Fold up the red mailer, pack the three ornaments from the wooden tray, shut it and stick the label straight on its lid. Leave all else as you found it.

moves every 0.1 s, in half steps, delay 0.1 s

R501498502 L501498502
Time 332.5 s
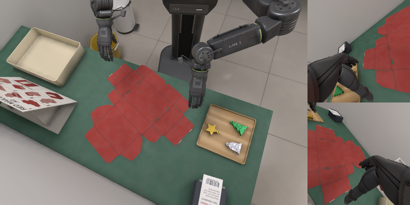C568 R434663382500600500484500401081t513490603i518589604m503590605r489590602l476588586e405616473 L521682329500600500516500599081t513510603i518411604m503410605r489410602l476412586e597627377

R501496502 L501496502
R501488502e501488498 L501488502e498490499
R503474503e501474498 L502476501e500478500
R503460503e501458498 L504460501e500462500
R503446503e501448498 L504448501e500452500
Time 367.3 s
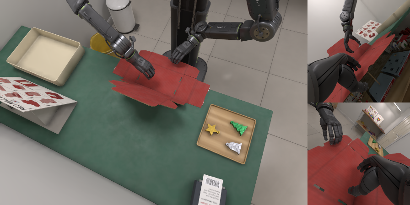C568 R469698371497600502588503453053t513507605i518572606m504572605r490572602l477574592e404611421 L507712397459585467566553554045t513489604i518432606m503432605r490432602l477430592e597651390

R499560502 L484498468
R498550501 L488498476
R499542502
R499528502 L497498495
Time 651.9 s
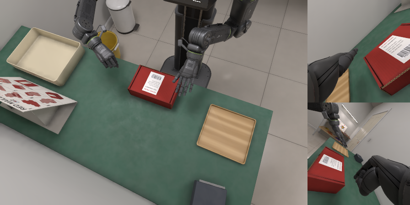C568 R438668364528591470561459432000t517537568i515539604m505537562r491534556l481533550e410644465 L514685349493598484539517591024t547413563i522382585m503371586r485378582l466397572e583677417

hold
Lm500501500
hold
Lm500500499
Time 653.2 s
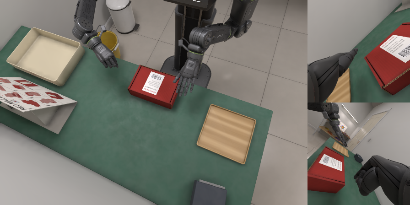C568 R438669364528591470561459432000t517537568i515539604m505537562r491534556l481533550e410644465 L515685349493598484538518591024t547413563i522382585m504371586r485378582l466397572e583676417

Rt498485532i498531504m499509527r500501521l501498512
Rt496461534i501541501m498533539r498523542l499509532
Rt496457522i503535497m498550532r498546541l495536539
Rt498467506i502522496m499544516r498554524l494554523
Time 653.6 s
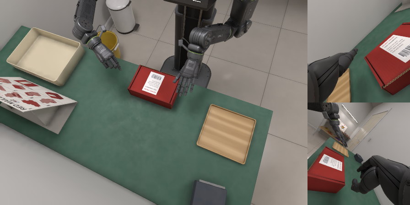C568 R438669364528591470561459432036t514515603i514573608m504554598r490542589l481533574e410644465 L515685349493598484538518591024t547413563i522382585m504371586r485378582l466397572e583676417

Rt499484498i503511497m500522501r500532506l496546504
Rt500493498i502504499m500509499r500515499l500523495
Rr500507499l501508496
Rt500498500l500503498
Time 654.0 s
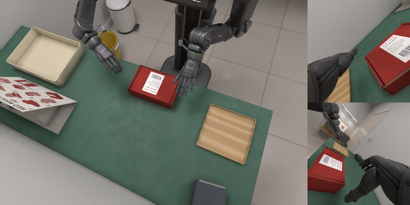C568 R438669364528591470561459432081t513491603i517589604m503588605r489586603l476586587e410644465 L515685349493598484538518591024t547413563i522382585m504371586r485378582l466397572e583676417

hold
hold
hold
Lt509507503i500501501m500502501
Lt519528517i498511510m500509508r501505505l501501501
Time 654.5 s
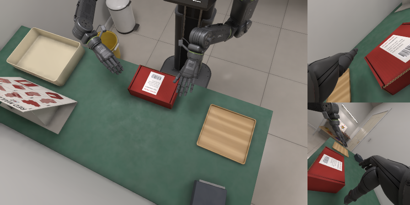C568 R438669364528591470561459432081t513489603i518589604m503590605r489590603l477585587e410644465 L515685349493598484538518591024t547413563i522382585m504371586r485378582l466397572e583676417

Lt512553532i497520516m500521515r502514512l503504505
Lt484572538i496521514m500530516r503520515l506508509
Lt451574526i497518510m500530511r503524514l507510510
Lt454546512r502518509l507511509
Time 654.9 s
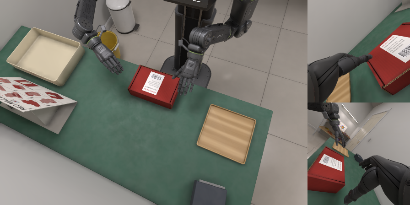C568 R438669364528591470561459432081t513489603i518589604m503590605r489590603l477585587e410644465 L515685349493598484538518591051t561459593i519401600m504391600r487391593l469401576e583676417

Lt470527499r501512505
Lt488511497r501505502l502504503
Lt495506498
hold
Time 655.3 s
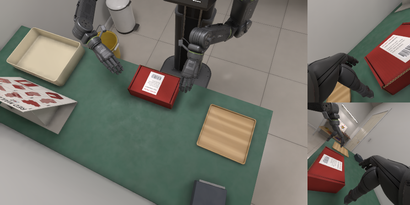C568 R438669364528591470561459432081t513489603i518589604m503590605r489590603l477585587e410644465 L515685349493598484538518591081t515508604i517411604m504410605r489409602l476412585e583676417

hold
hold
hold
hold
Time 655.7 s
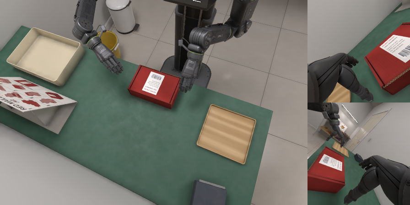C568 R438669364528591470561459432081t513489603i518589604m503590605r489590603l477585587e410644465 L515685349493598484538518591081t513511603i517411604m504410605r490410602l476412586e583676417

hold
hold
hold
hold
